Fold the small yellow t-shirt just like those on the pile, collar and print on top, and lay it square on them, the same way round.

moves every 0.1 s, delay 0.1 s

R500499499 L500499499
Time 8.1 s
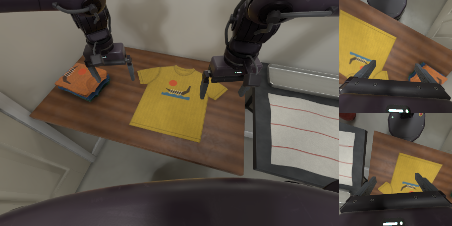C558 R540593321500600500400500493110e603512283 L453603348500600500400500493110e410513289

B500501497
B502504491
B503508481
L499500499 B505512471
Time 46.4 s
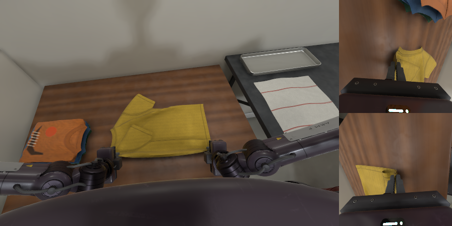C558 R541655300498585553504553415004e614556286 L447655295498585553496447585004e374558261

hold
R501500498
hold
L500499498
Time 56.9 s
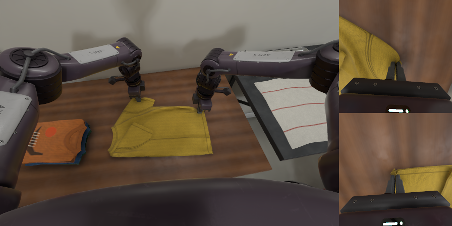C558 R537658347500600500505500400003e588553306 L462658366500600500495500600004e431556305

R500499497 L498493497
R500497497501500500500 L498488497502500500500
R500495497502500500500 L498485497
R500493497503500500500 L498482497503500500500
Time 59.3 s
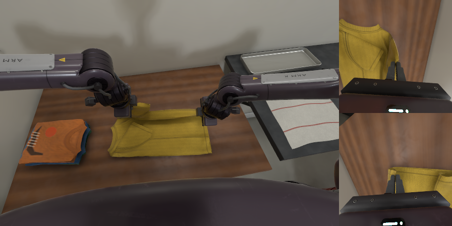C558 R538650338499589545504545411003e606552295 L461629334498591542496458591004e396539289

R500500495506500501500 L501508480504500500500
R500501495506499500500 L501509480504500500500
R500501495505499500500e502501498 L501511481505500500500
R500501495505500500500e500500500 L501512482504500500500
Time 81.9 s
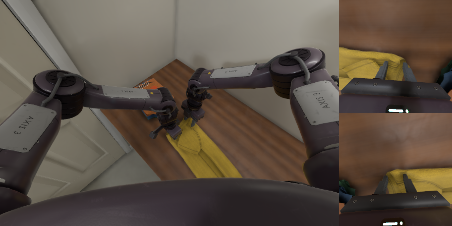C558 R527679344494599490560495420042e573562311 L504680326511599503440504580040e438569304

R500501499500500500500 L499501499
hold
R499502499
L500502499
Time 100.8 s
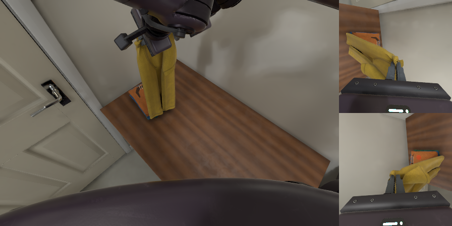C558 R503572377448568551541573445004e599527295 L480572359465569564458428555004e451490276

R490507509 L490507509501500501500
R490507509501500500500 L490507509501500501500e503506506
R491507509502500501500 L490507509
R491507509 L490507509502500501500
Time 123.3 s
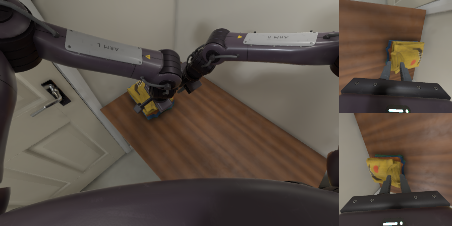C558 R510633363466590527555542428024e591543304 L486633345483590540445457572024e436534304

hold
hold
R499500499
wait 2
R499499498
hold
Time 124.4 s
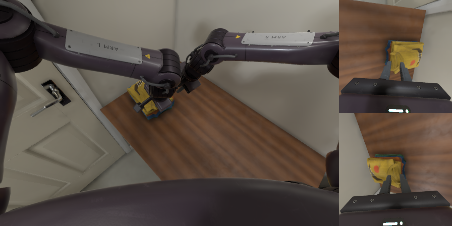C558 R508634365466590527555543428024e590544305 L485633346482590540445457572024e435534305

R489501509 L487501511
R486501512501500501493 L485502513501500501492
R484502514502500501500 L483503517502500501500
R483504516503500502492e480503508 L481504520502500501491
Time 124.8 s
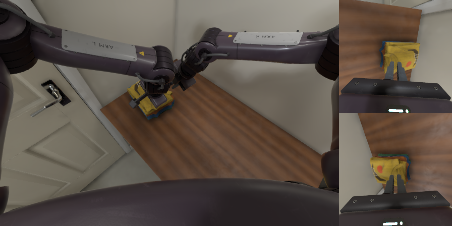C558 R503634370464589529554545429008e584545308 L479635353481589542446455571008e433535304

R482505518e478505508 L480505521502500501500
R482505519502500502500 L480506521502500502500e497503500
R481507517503500502500 L479507521503500502500e499503501
R482507518 L480507521503500502500
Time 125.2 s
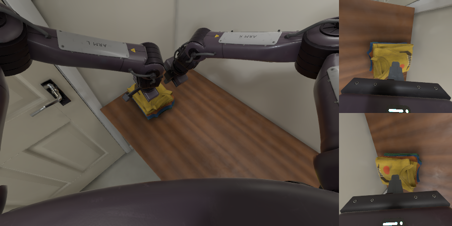C558 R495637379462587532553549431000e575548311 L471638363479587545447451569000e431536304

R483509517503500501500 L480509520502500502500
R482508517503500502500 L481509521503500501500e494515501
R483511516503500502500 L482511520503500501500e492521501
R483512517503500502500 L482512519503500502500e496518500
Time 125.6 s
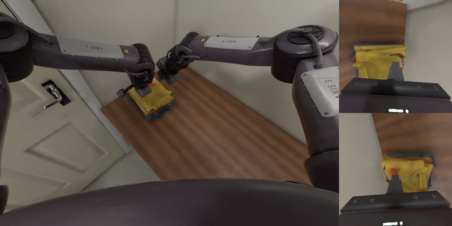C558 R488642387460585535552553432000e565553313 L463642373476585548448448567000e428541304

R484513516503500502500 L483513518503500502500e501517502
R486514514503500502500 L485514517503500502500e500521502
R489514511503501502500 L487514514502500502500e502520501
R491513509502501502500 L489514511502500501500e504515502
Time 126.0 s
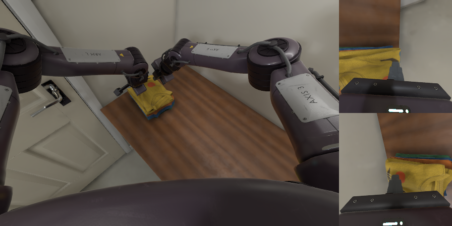C558 R481649394458582538550557434000e555560313 L456649380474582551450444566000e427549304

R493511507 L493511508502501501500e503513501
R495509504501500501500 L495508505e501514500
R497505502 L496505503501500501500e501512500
R499503500501500500500 L498503502e502510500
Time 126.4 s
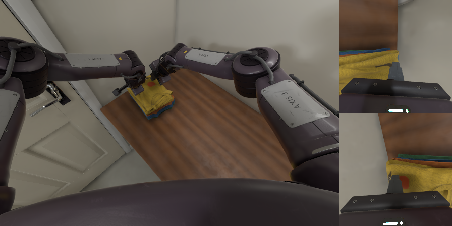C558 R479652397456581539549558435000e550564312 L453652384473581552451442565000e427552304

Le503507500
hold
hold
hold
hold
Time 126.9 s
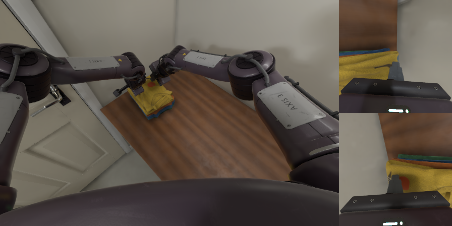C558 R479653397456581540549558435000e549565312 L453654384473581552451442565000e427554304

hold
R503499498
R503498497 L501499498
hold
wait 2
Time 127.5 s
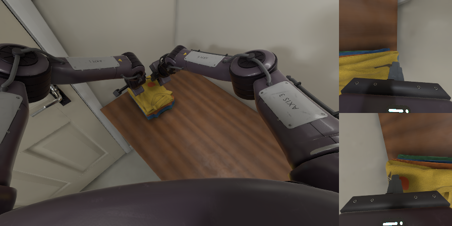C558 R479653397456581540549558435000e550564312 L453654384473581552451442565000e427554304

L500499499
R501499498
R501501498 L500501499
R501504498 L500503498
R501505498 L501504498
R501504498 L501504499
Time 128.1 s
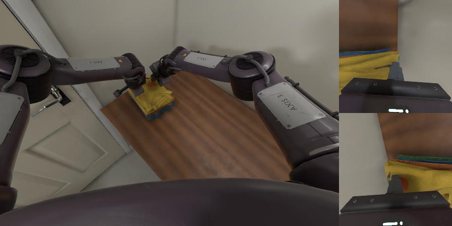C558 R479655397457581540549558435000e549566312 L453655384473581552451442565000e427555304

R501504498 L500505499
R500504497 L500505499
R500504497 L500505498
R501504498 L501504498
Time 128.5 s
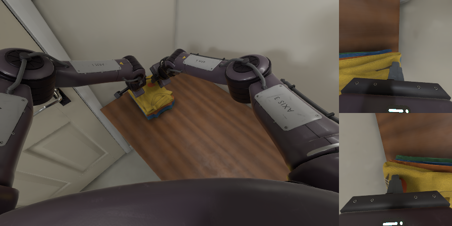C558 R479657397456581540549558435000e548567311 L453658384473581552451442565000e428557304

R501505498 L501504499
R501505497 L500504499
R502505498 L500505498
R501504498 L500505498
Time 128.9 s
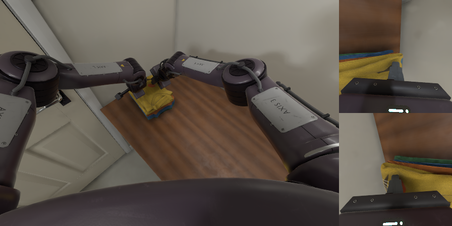C558 R479660397456581540549558435000e546569310 L453660384473581552451442565000e429559304

R501504497 L500505499
R501505497 L500505499
R502505498 L500505498
R501498498 L500499499
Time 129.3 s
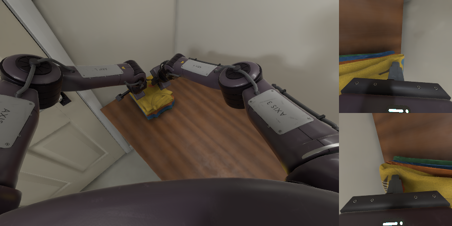C558 R479661398456580540549559436000e544571310 L453662385473580553451441564000e429560305

hold
R501500498
hold
hold
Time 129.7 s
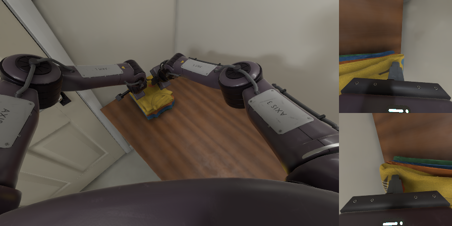C558 R479661397456581540549558436000e545570310 L453661385473581553451441565000e429560304

hold
hold
R502498498 L500498498
R502495497 L500496498
R501492497 L500492498
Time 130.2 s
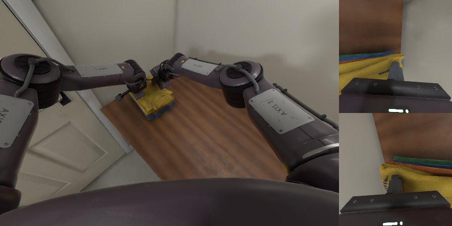C558 R479660397456581540549558435000e546570310 L453661384473581553451441565000e429559304

R501488497 L501488498
R502483497 L502484497500500499500
R504480496 L503481496
R505479494499500499500 L505479493499500499500
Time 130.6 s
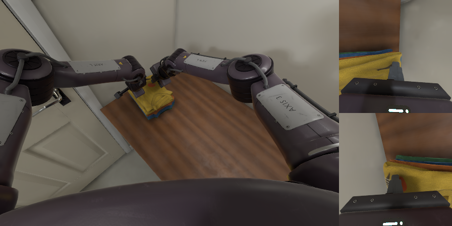C558 R480654396457581540549558435000e551565312 L454655383474581552451442565000e426556304

R508479492498500498500 L508480490498500498500
R511482490497500498500 L512482486497500498500
R514487487496500497500 L515487483496499498500
R516490486495500497500 L517490481496499497500e503494502
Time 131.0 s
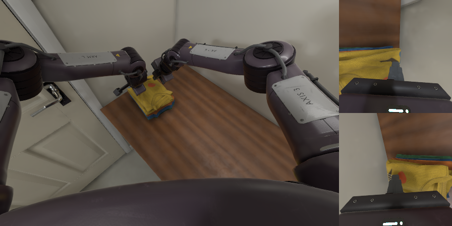C558 R484647393459584536551554433000e557558313 L459647378476584549449446567000e424551304

R516492486495500497500 L518492480496500496500e503493500
R516495486495500496500 L517495480495500496500
R516498485495499496500 L518498480495500496500
R517501485495499496500 L518501480495500496500
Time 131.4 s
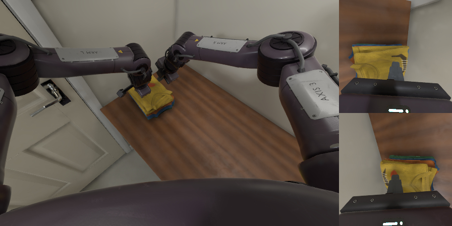C558 R491644387464588530554546429000e563554313 L466645370481588543446454570000e424549304

R517503485495500496500 L518503480495500496500
R516505486495500496500 L516505482495500497500
R513507487496500497500 L514506484496500497500
R510507490497500497500 L510506488497500497500
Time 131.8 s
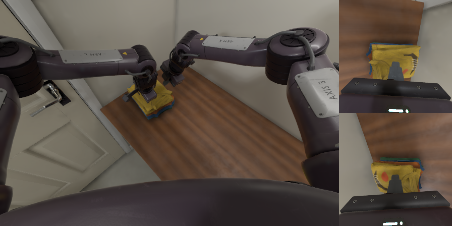C558 R497647381468592524556538426000e566553313 L473647362486592536444462573000e425550304

R508506492497500498500e495500501 L507505491497500498500
R504503494498500499500 L505503493498500499500
R503501497 L503502495499500499500
R502501497500500499500
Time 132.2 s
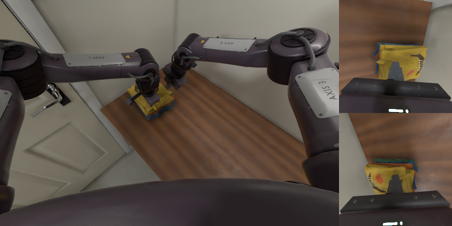C558 R500649379470593521557535425000e566553313 L476650359488593533443466575000e426552304

hold
hold
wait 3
R499499499
hold
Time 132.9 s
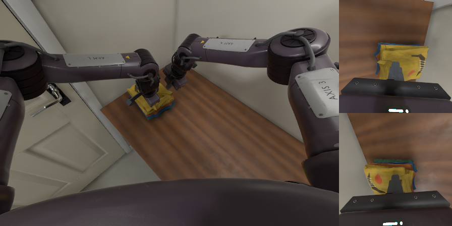C558 R500650379471593521557534425000e566553313 L476650359488594533443466575000e425552304

hold
hold
R500507499 L500507499
R500515500 L500515499
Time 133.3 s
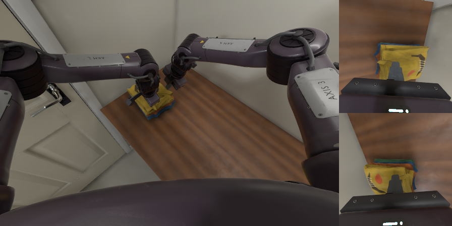C558 R499651380471593521557534425000e565554313 L476651360488594533443466574000e426553304

R500518499 L500518498
R500516499 L501516499
R500513499 L500513499
R500510499 L500510498
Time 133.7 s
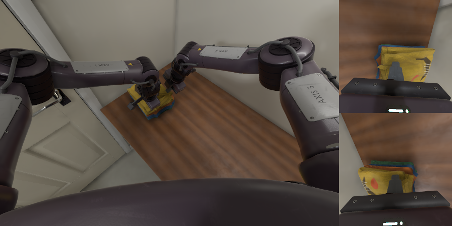C558 R499658380471593521557534425000e563558313 L476658359488594533443466575000e427557304

R500508498 L499507498
R500507498 L500506498
R500505498 L500505499
R501503497 L500503499
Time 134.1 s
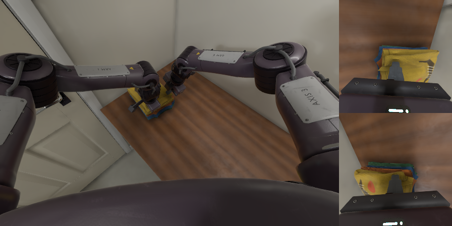C558 R499662380471593521557534425000e562561313 L476661359488594533443466575000e428559304

R501501498 L500501499
hold
R501501497
R502500496
R502500494
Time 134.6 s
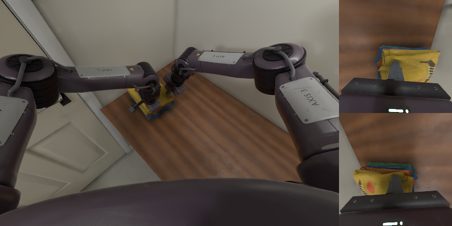C558 R500662380471593521557535425000e563561313 L476662360488594533443466575000e428560304

R503500494 L501500498
R503500494
R503500494
R502500495
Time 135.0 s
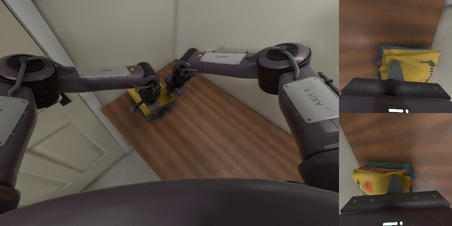C558 R501662378471593521557535425000e565560313 L476662359488593533443466575000e428560304

hold
R501499498 L500499498
hold
R501495498 L500495499
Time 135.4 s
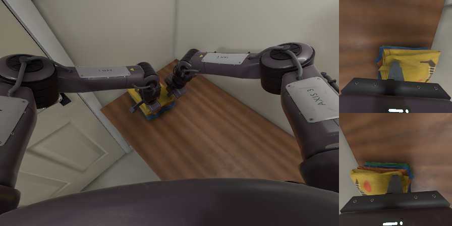C558 R501662377471593521557534425000e566560312 L476662359488594533443466575000e428560304

R501490498 L501490499
R500480498 L501481498e499489501
R499473498 L500475498e497485501
R500481498 L499482498
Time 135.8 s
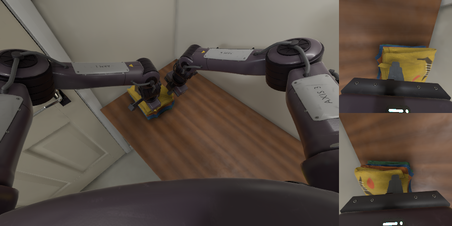C558 R501655376471593521557534425000e568556312 L476655359488593533443466575000e426555304

R500493499 L499494498500500501500
hold
L500500500
hold
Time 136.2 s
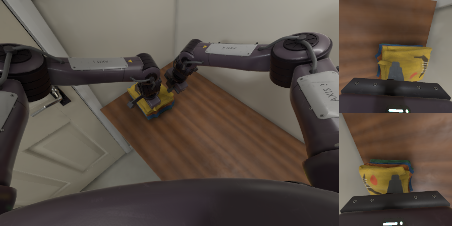C558 R501653377471593521557534425000e568555312 L476653359487593533443466575000e427554304

hold
R501497497500500500510 L500497497500501499510
R502494497500500500516 L500494496500501499516
R503491496 L500490495
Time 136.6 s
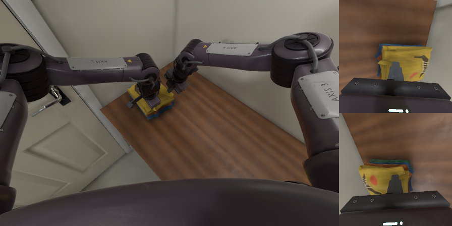C558 R502652376471593521557534425002e569554312 L476652358488594533443466575000e426553304

R505487494499500499526 L500486492500500500528
R508483492e506488499 L500482488499500499500
R510480489499500499520e510486498 L500480485499500499531
R514480484498500499500e515487496 L500482478498500499500
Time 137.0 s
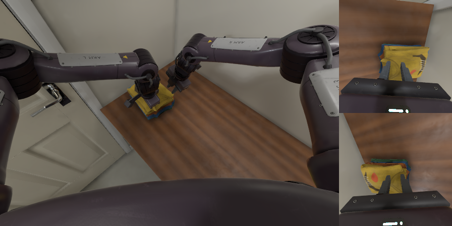C558 R505646373472594520557533425041e574549311 L476645354489594533443467576042e422550303

R519482480497500498525e519487495 L499486472497500498525
R522486477497500498500e520489493 L497491469497500498500
R523491475497500497521 L496496467497500498520
R523493474497500497500 L495498467497500497500
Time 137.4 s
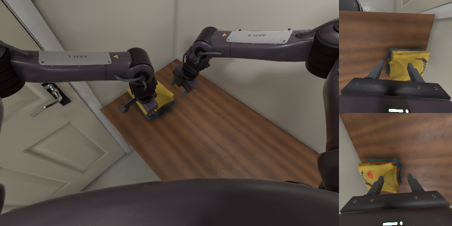C558 R514639364475596516558528423080e584544308 L475641341492595529442472577081e415548301

R523493474497500498516 L494498468497500497516e485497494
R523494474496500498500 L493499468497500498500e490489495
R524495474496500497513 L492499468497500498513e490487494
R524497473497500497500 L492500468496500498500
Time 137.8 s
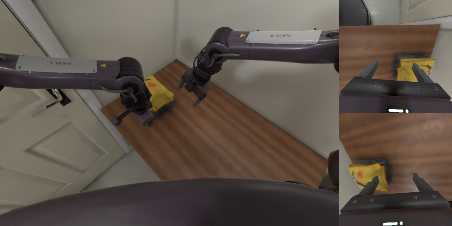C558 R524637353478597511559522422109e594541303 L472640328496597525441478578109e409544298

R524497474497500497500 L491499468496500498500
R523496474497500498500 L491499468497500497500
R522497473497500498500 L491500468497500497500
R523498473496500497500e516495487 L491500468497500498500
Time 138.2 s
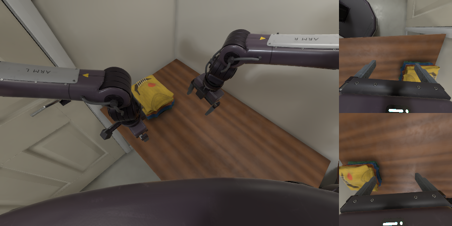C558 R534636341482598507559517421109e603540296 L468640314500598520441484579109e401544294

R523498474496500497500 L491499470497500498500
R521499476497500498500 L492499472497500498500
R518499479498500498500 L493500475497500498500
R515499482498500498500 L494500480
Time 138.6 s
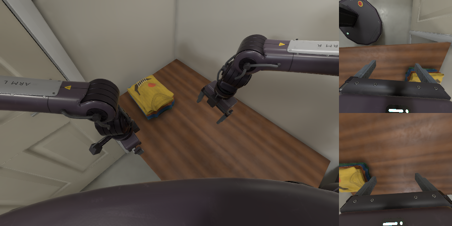C558 R543635331485599502560511421109e610539289 L464640302502599515440489579109e394546289

R511499486 L495500484498500499500
R508500491499500499500 L496500489e496497496
R504500494 L498500493e498497498
L499499497
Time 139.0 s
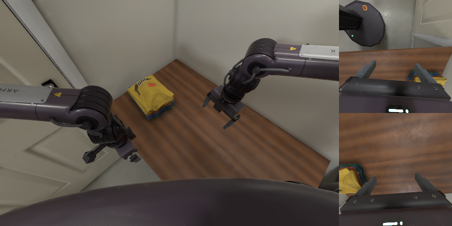C558 R547635327486599501560509420109e613540286 L463640298503599514440491580109e392545287

R500499499
hold
hold
hold
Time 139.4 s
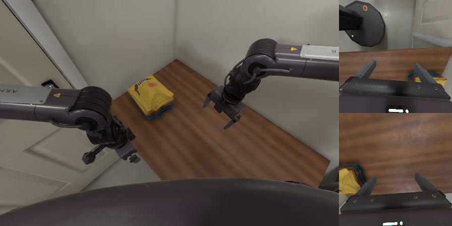C558 R547635327486599501560509420109e613540286 L463640298503599514440491580109e392545287

hold
L499500499
hold
hold
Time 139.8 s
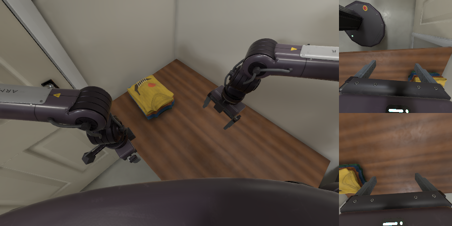C558 R547635327486599501560509420109e613540286 L463640298503599514440491580109e392545287

L500500499
hold
hold
hold
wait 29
done
